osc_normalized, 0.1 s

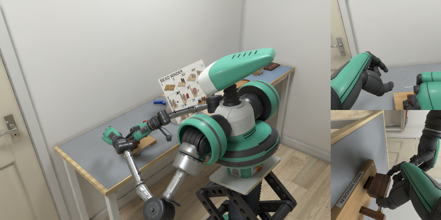R 535 189 881, 75 -1 -66, 1 100 0, 39, tips 15 11 125, 15 85 125, 6 45 63, -10 43 56, -22 42 51. L 568 271 941, 58 -49 -65, -81 -25 -54, 16, tips 15 -25 124, 15 -69 126, 6 -43 74, -10 -40 66, -21 -39 59. Base. Camera -530 909 1773, 65 -58 -50, -69 -72 -6

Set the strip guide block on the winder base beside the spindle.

[0.000, 0.001, -0.007, 0.012, 0.006, 0.000, 0.51, 0.000, 0.000, 0.000, 0.000, 0.000, 0.000, 0.000, 0.000, 0.000, 0.000, 0.000, 0.000, 0.000, 0.000, 0.000, 0.000, 0.000, 0.000, 0.000, 0.000, 0.000, 0.66, 0.000, 0.000, 0.000, 0.000, 0.000, 0.000, 0.000, 0.000, 0.000, 0.000, 0.000, 0.000, 0.000, 0.000, 0.000, 0.000, 0.000, 0.000]
